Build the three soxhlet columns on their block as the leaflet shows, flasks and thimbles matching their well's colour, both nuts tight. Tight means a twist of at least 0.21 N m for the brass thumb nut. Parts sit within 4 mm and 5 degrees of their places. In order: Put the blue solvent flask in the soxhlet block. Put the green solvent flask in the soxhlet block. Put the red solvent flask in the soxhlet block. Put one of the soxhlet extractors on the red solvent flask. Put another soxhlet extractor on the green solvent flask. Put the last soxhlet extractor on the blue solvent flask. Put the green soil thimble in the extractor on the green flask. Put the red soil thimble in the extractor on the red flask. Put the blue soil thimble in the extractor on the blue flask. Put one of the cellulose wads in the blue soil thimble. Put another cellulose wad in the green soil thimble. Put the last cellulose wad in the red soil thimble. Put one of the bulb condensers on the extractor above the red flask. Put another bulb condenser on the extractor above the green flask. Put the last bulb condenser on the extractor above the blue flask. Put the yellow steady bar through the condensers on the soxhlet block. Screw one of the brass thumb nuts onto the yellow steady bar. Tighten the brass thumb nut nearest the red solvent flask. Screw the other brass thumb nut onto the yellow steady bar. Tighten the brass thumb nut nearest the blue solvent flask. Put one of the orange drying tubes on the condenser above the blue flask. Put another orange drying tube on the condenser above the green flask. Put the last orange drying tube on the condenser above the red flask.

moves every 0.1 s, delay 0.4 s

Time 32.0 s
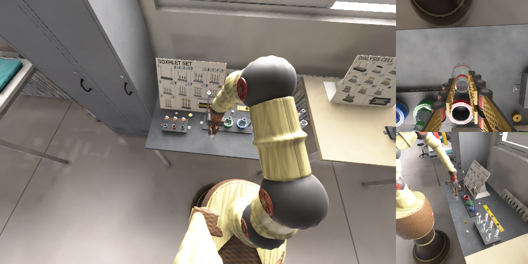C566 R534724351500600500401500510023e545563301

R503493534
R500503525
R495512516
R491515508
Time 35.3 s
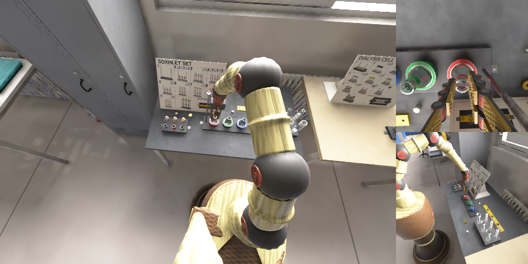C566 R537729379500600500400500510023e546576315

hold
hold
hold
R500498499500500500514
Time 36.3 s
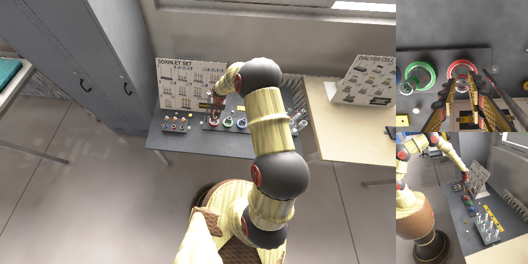C566 R537730379500600500400500510025e546577315

hold
R501487498
R504475498
R514468495
R526469489500500500532
R534469483
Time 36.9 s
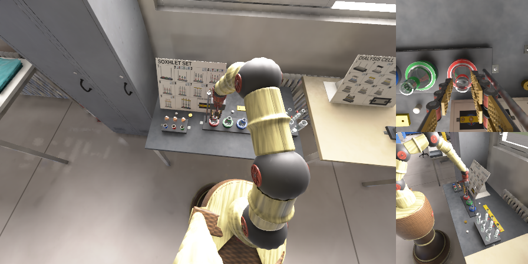C566 R537730379500600500400500510034e546577315

R538470477
R539472475
R540473476499500500500
R542473478
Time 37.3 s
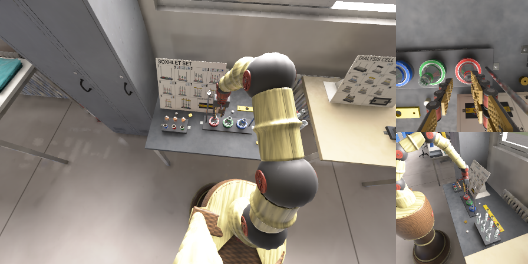C566 R543718377500600500400500510034e551568309

R543473480
R544473483
R545473485
R547476488
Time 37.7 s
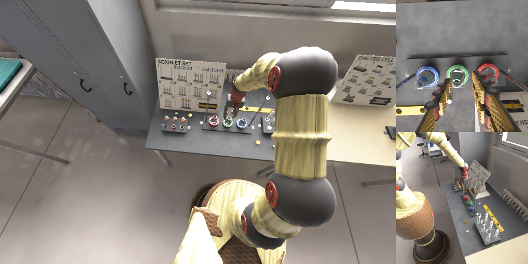C566 R559707368499600501400499510042e559557299

R550480491
R552488494
R554494497
R554499500
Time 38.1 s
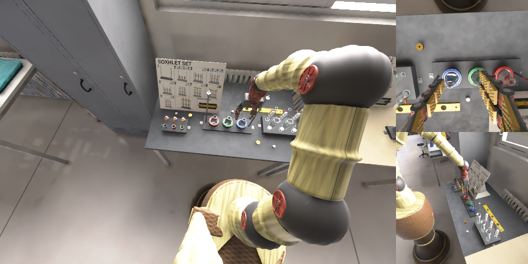C566 R577696361499600500400499510066e567550289

R554501503
R553505507
R551510510
R546515511
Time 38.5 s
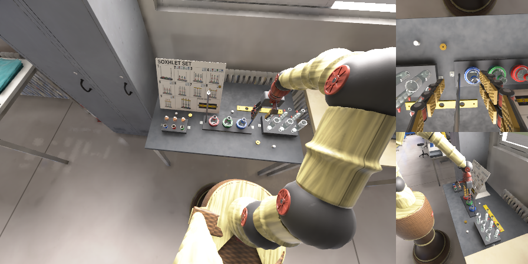C566 R599690359499600500400499510066e576548286

R538518510
R525520507
R512520503
R503512501
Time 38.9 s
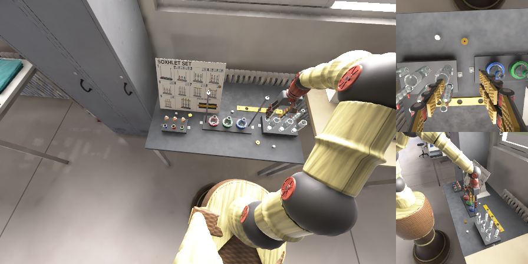C566 R621693362498600500400499510066e587554291

R500503499
hold
R499499499
hold
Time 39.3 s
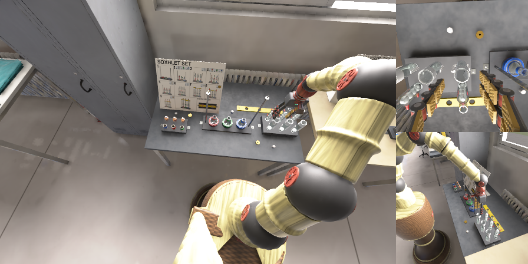C566 R632702365499600499400499510066e594562296

hold
R499499500
hold
hold
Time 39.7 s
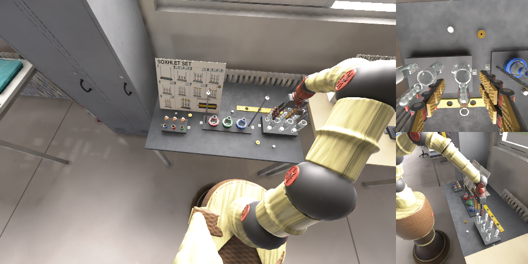C566 R632703365499600500400499510066e594562297

hold
R499507499500500500486
R499516498
R499522498
R500520499
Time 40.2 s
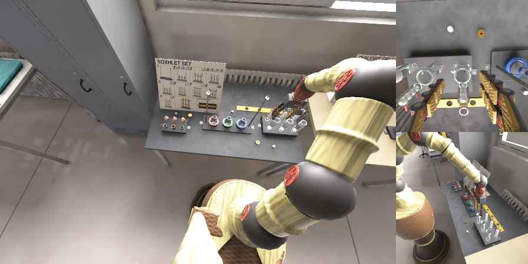C566 R632703365500600500400500510066e594563297

R500516499
R499511498
R499505499
hold
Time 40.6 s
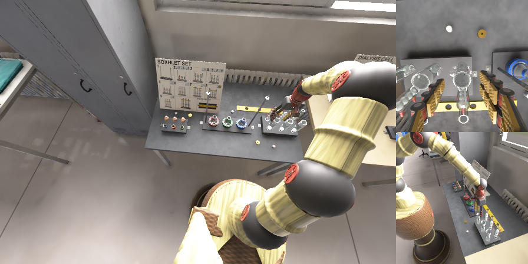C566 R632709365499600499400499510066e596566299

hold
R499498499501500500478
hold
hold
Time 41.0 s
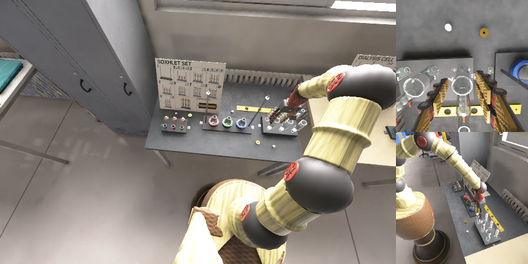C566 R632715365499600500400499510052e597569301

R500499499
hold
hold
hold
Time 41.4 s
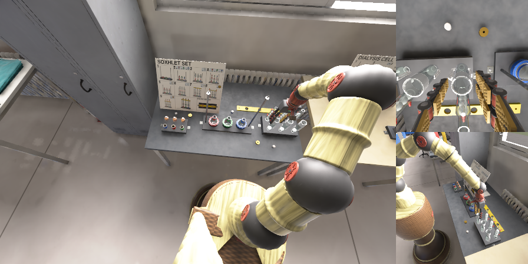C566 R632715365499600500400499510052e597569301

hold
hold
hold
hold
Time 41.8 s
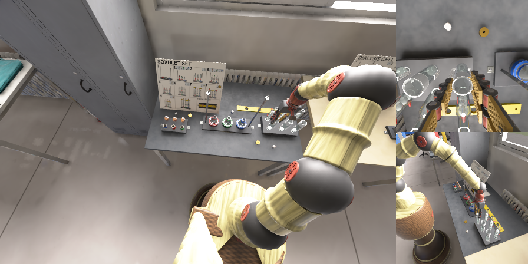C566 R632715365499600500400499510034e597569301

hold
R500497498
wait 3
R499485499
R498471499
R492460497
R483458493
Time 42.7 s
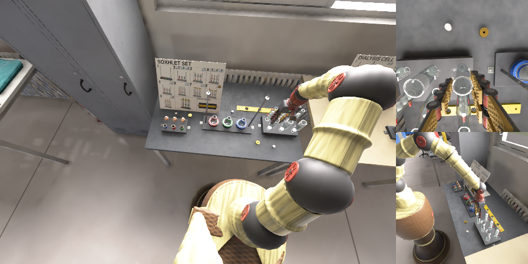C566 R632715365499600501400499510034e597569301

R470461491
R460468489
R453476489
R450481491
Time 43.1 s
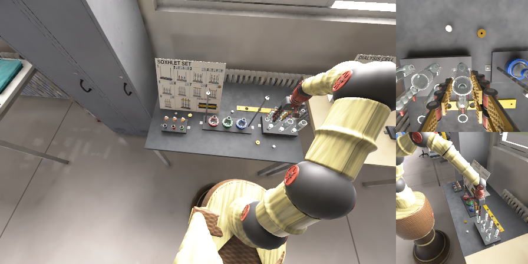C566 R630705364500600501400499510034e594563296

R449487493
R448490495499500501500
R447492498
R447493502
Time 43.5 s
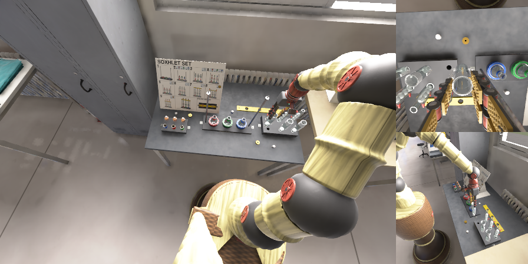C566 R615692361500600501400500510034e583552288

R447493506
R448493509
R449493512
R451493516
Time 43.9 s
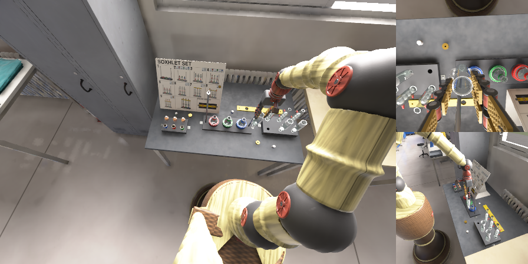C566 R593687359501600500400501510034e572547284

R452492519
R453492522
R454493525
R457496525
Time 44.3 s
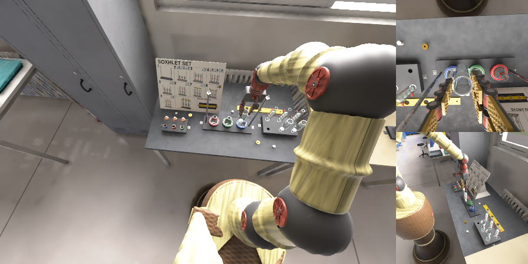C566 R571685363501600500400501510034e563545284

R464505522
R472514516
R481518508
R488515502
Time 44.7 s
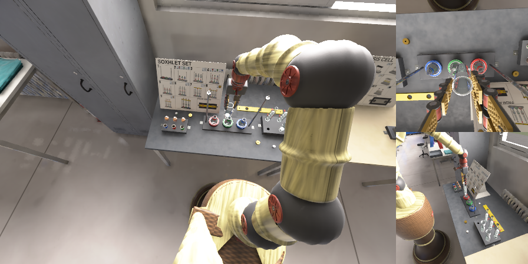C566 R551682372501600499400501510034e555548289

R495508499
hold
hold
hold
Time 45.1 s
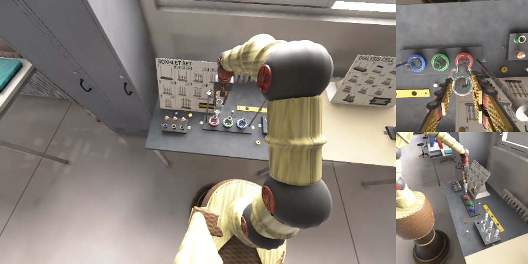C566 R538687379500600499400500510034e550553296

hold
hold
hold
R502498498
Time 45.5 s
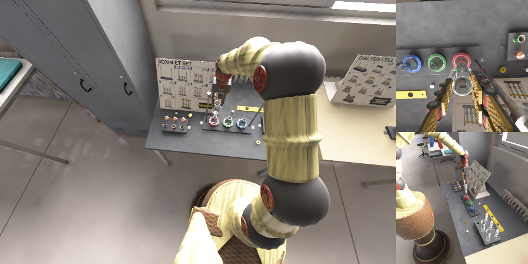C566 R537690380500600500400500510034e549554298

hold
hold
hold
hold
R500499499
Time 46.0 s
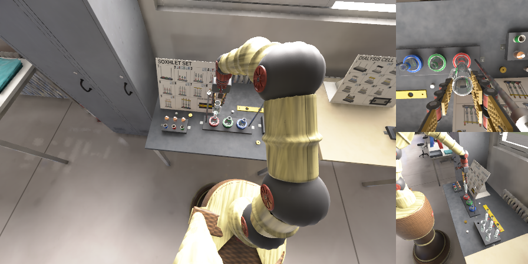C566 R537690380500600500400500510034e549554298

R500501499
R501503499
R501503498
R501503498
R501504498
R501504499
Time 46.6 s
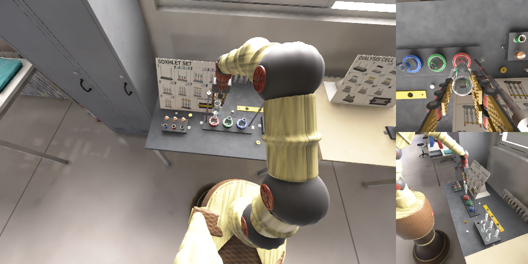C566 R537691380500600500400500510034e549555298

R501504499
R500504499
R500504498
R501503498
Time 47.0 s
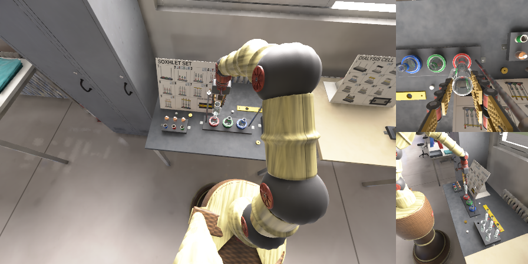C566 R537693380500600500400500510034e549556299

R501503498
R501503499
R500504499
R500503499
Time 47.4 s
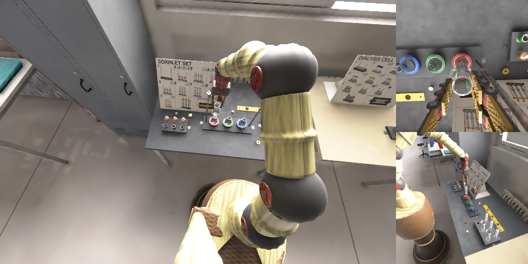C566 R537696380500600500400500510034e549557300

hold
R501498498
hold
hold
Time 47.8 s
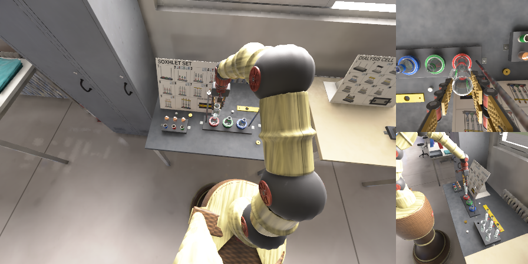C566 R537698380500600500400500510034e548558301

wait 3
R501498498500500500514
R501498499500500500512
hold
R500498499
hold
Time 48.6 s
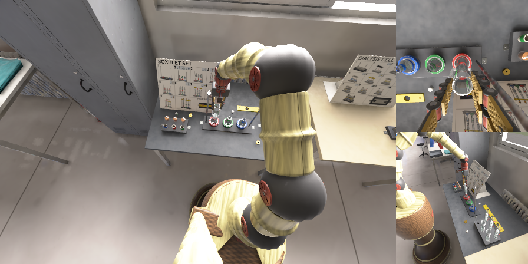C566 R537698380500600500400500510034e548558301

hold
hold
hold
R502487498
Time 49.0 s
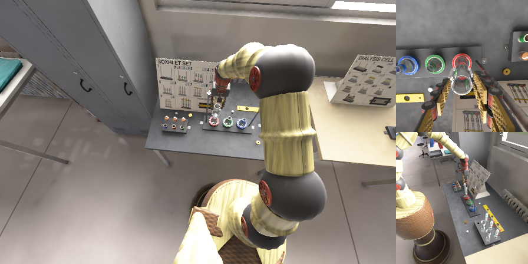C566 R537698380500600500400500510046e548558301

R506475497
R517470493
R530476486500500500520
R540486480
R545495476
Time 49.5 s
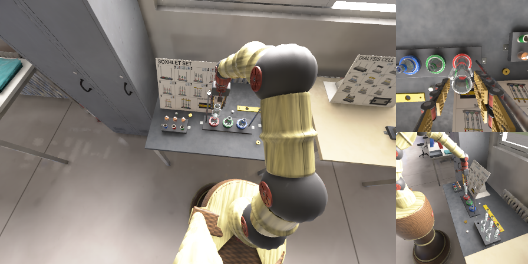C566 R537694379500600500400500510046e549557300

R548501475
R549501477
R549501478
R550501480
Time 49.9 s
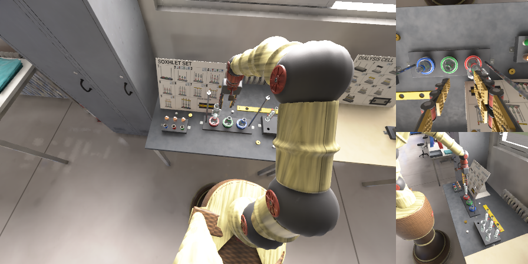C566 R550687374499600500400499510048e554551293

R551502483
R552502485
R553501487
R553501490
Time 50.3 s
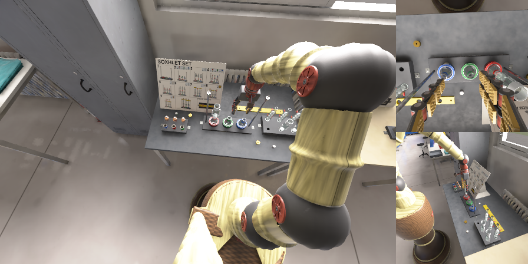C566 R571688364499600500400499510066e563547287

R554501493
R554502495
R554503496
R554505499
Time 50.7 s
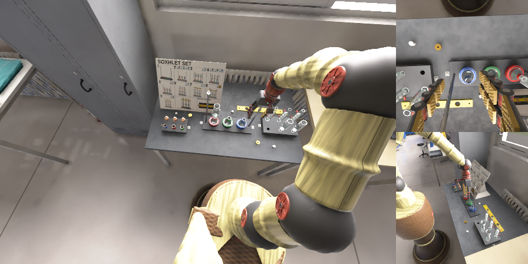C566 R593689359499600500400499510066e572547285

R553506502
R553506504
R552506506
R551506508500501499500
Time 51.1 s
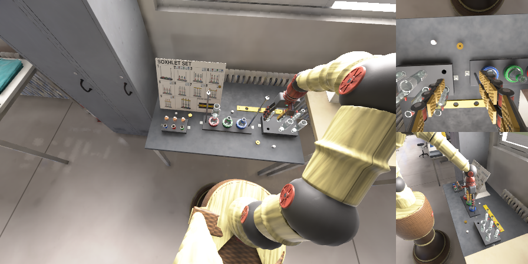C566 R616691357499600500400499510066e582550286

R547509508
R540512508
R525516506
R512517503
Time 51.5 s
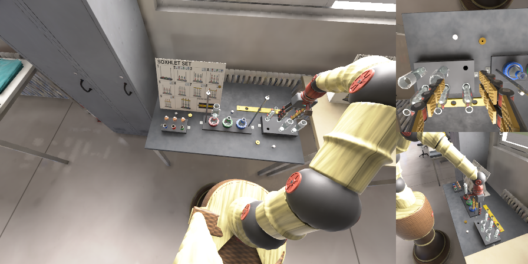C566 R638694359498600500400498510066e594557290

R503511501
hold
hold
hold
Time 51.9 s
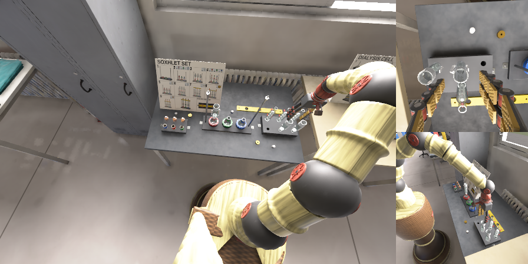C566 R652701362498600499401498511066e603565295

hold
hold
R498499500
hold
